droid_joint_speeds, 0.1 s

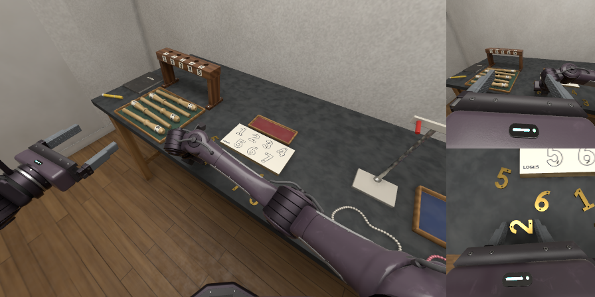R joints 47 -9 -49 57 -29 -92 -70, 608 46 15, 40 -30 -87, -60 -80 0, 58. L joints -9 15 48 135 -72 -3 -132, 466 284 283, 87 -48 -7, -49 -87 -8, 110. Torso joints 689. Camera 133 -3 598, 66 -5 -75, -7 -100 0

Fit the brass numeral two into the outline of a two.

[0.00, -0.01, 0.08, 0.08, -0.04, -0.10, -0.03, 0.47, 0.00, 0.00, 0.00, 0.00, 0.00, 0.00, 0.00, 0.00, 0.000]
